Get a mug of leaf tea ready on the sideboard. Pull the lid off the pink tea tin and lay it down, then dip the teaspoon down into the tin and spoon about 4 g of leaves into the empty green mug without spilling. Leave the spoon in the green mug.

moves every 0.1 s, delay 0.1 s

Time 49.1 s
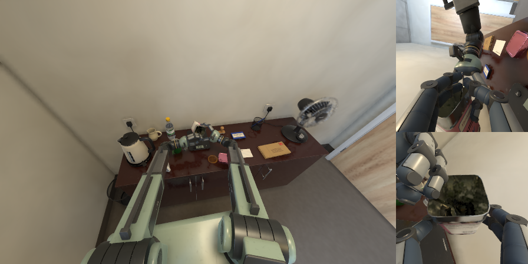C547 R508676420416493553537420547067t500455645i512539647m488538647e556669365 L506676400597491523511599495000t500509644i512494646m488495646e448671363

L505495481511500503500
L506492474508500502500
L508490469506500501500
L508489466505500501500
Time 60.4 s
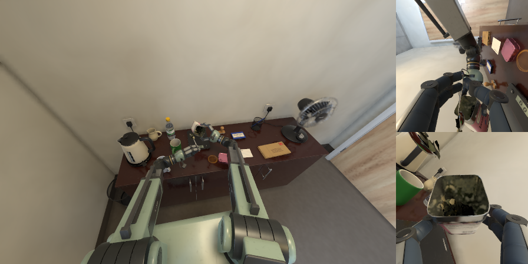C547 R508676420416493553537420547067t500455645i512539647m488538647e556669365 L498672374589492544502599515000t500509644i512495646m488495646e446665325

L467520519499479502500
L467519520499480502500
L469518519498481502500
L472515517498484501500
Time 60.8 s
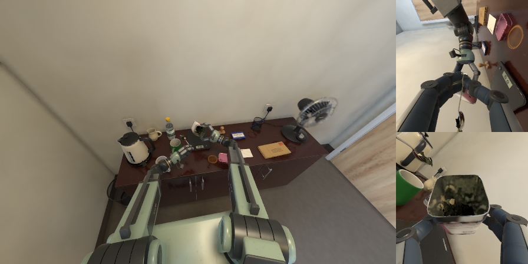C547 R508676420416493553537420547067t500455645i512539647m488538647e556669365 L488679381577494563496599513000t500509644i512495646m488495646e443668321

L479512513499488501500
L486507509500492501500
L493503505500495500500
L497501502
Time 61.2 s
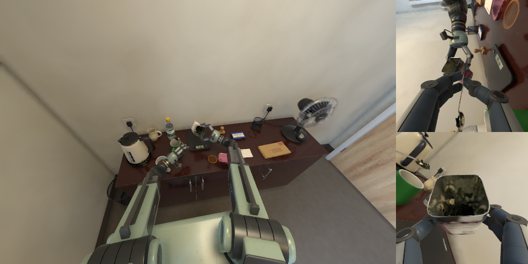C547 R508676420416493553537420547067t500455645i512539647m488538647e556669365 L481683385569496573494599512000t500509644i512495646m488495646e442671321

L499500500
hold
hold
hold
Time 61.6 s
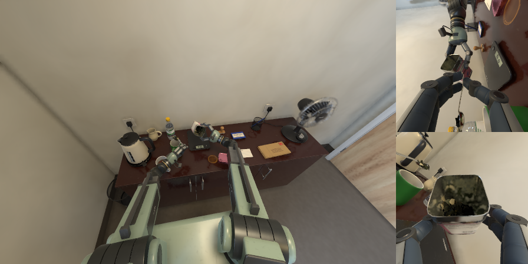C547 R508676420416493553537420547067t500455645i512539647m488538647e556669365 L480683385567496574494599511000t500509644i512495646m488495646e442671320

L500499500498500500500
L500500500495499499500
L501501500490499496500
L501503501485498492500
